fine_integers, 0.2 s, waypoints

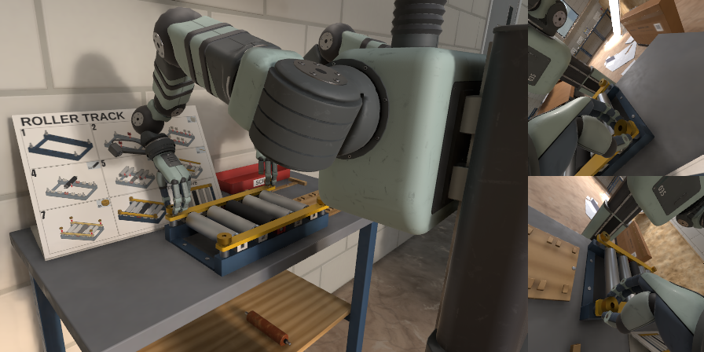R 475 -156 75, -1 -1 -100, -78 63 0, 18, tips 10 25 104, 21 55 105, 5 55 104, -8 33 51. L 477 143 75, -1 0 -100, 100 6 -1, 18, tips 14 -24 104, 19 -56 105, 4 -53 104, -8 -34 51. Base. Camera -173 524 375, 67 -68 -29, -71 -71 2
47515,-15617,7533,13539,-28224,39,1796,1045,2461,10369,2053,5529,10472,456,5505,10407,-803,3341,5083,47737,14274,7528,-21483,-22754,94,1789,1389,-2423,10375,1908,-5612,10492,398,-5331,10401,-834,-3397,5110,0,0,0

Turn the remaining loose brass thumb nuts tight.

47359,-15549,7569,5564,-30816,-32,340,1750,5363,9070,1747,4033,9924,469,4164,9858,-804,3342,4926,47657,14282,7571,-22157,-22074,103,333,1487,-4975,9324,1808,-4115,9989,498,-4385,9998,-834,-3397,4909,-5,9,-1
